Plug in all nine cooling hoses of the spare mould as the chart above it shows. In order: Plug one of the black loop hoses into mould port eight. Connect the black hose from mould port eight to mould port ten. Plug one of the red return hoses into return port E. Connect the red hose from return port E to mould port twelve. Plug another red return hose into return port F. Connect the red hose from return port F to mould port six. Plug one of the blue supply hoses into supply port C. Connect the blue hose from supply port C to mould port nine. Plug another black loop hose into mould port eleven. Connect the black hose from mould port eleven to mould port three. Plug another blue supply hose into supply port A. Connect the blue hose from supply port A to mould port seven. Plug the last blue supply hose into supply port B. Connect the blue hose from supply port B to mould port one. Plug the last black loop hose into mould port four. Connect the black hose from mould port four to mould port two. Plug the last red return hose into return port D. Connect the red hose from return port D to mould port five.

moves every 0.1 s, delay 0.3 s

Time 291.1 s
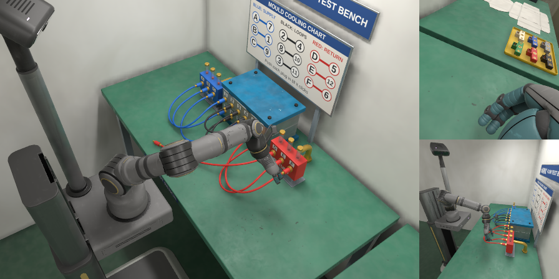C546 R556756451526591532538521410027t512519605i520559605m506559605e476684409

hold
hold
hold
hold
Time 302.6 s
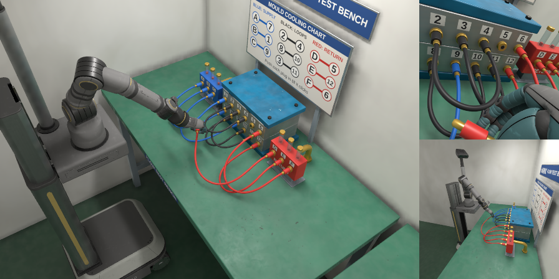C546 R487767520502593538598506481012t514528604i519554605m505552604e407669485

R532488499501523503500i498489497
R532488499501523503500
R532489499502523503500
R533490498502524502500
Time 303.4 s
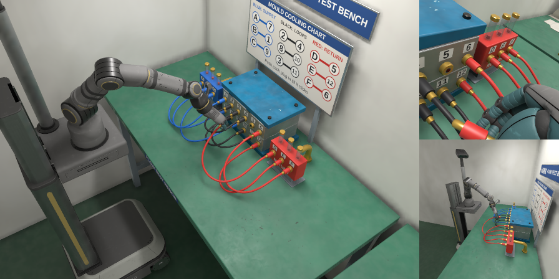C546 R511758518515592536571515431011t515529604i519553605m505551604e420675491

R528517502501515501500
R522518502501511500500
R516516501501508500500
R509510501t501516494i499489496m500494498
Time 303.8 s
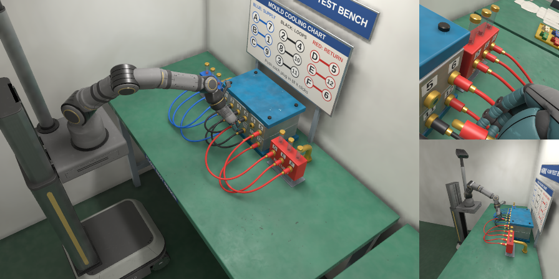C546 R524759518522592533549519415011t515529604i519553605m505551604e430685495

R504504500500502500500t500513496i499490497m500496499
Rt500511497i499491497
Rt500510497i499492497
Rm500496498
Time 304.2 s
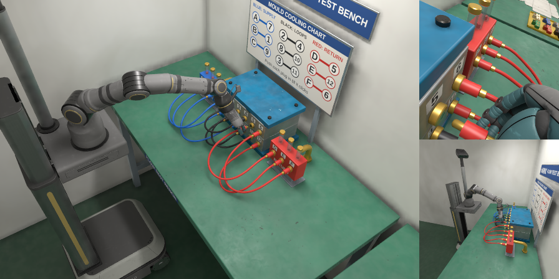C546 R530765518525591532539521410011t515529604i520553605m505552604e436694499

hold
hold
hold
hold
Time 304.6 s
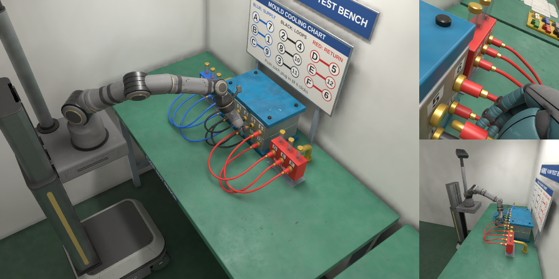C546 R531765518525592532538520410012t513528604i520553605m505552605e436694499

hold
R504499500498499502500
R507499500497498504500
R508499502t502511496
R506500503499499503500
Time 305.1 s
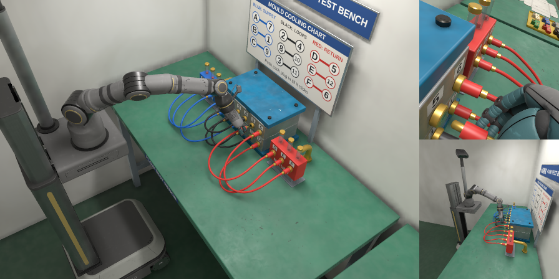C546 R531765518525592531539520410012t513528604i520553605m505552604e436694499

R505499504500500501500
R505500504500501500500
hold
R502500502
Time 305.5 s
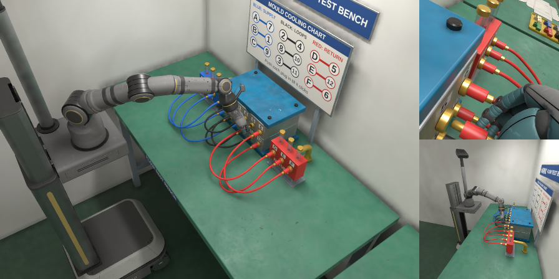C546 R533765519520593530539520410012t514528604i520553605m505552604e438698502

Rt502512496
Rt503514495i498492497m500495498
Rt503516495i498491497m500494498
Rt504520492i498489496m500492497
R502500502t504523490i498487495m500491496
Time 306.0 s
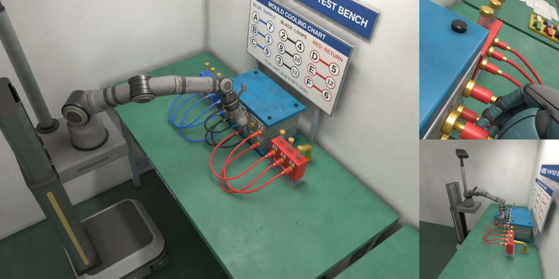C546 R534765520521593529538520410012t513528604i520553605m505552604e439700503

R504500504500501500500t504524490i498486495m500490496
R505500505
R506500507500501500500
R507501508500501500500
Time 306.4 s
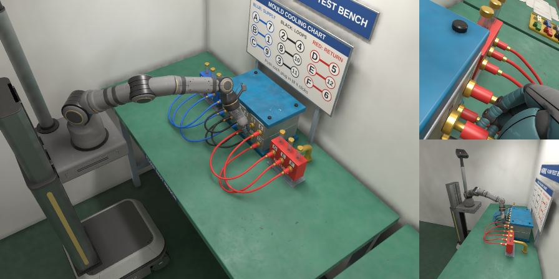C546 R534765520521593529538520410011t513529604i520553605m505552604e439700503

R508500509
R508500510500501499500
R509501511501501499500t503523490i498487496m499489495
R508501511
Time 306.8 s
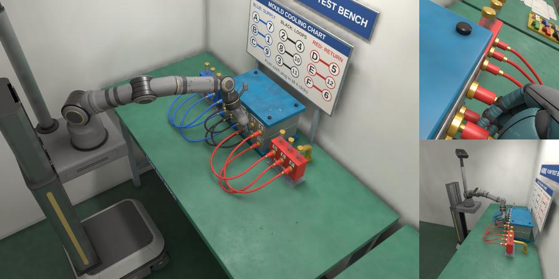C546 R535765521521594529537520409010t513529604i520553605m506552605e440703506

R507501511501500500500
hold
hold
hold
